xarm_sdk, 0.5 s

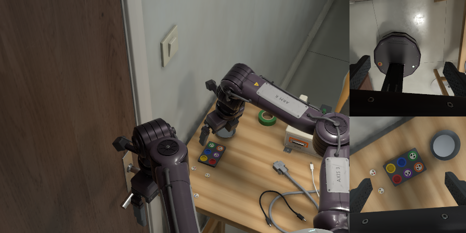R 583 -526 117, 27 -7 -96, -24 -97 0, 110. L 437 -81 386, 0 0 -100, 0 -100 0, 110. Camera -73 463 1439, 44 -53 -73, -79 -61 -4
right.set_servo_cartesian([582.9, -525.6, 117.0, 179.9, -16.1, -13.8])
right.set_gripper_position(850)
left.set_servo_cartesian([436.7, -80.8, 386.2, -179.9, 0.1, 0.0])
left.set_gripper_position(850)

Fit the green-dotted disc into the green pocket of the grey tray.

finish()
